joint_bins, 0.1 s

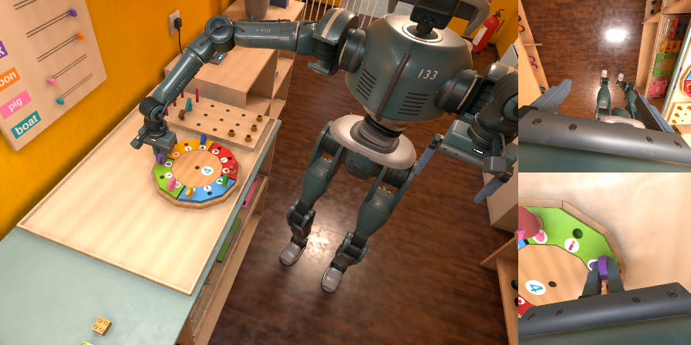R joints 83 66 -121 61 -73 57 -24, 436 -564 65, -1 0 -100, 26 -97 0, 11. L joints 120 52 -90 116 -62 103 -113, 358 201 437, 0 0 -100, 0 -100 0, 110. Torso joints 489. Base. Camera 950 80 911, -59 -31 -75, -55 83 10

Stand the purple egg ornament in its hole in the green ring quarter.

128 128 128 127 129 128 127 0 128 128 128 128 128 128 128 255 128 128 128 128
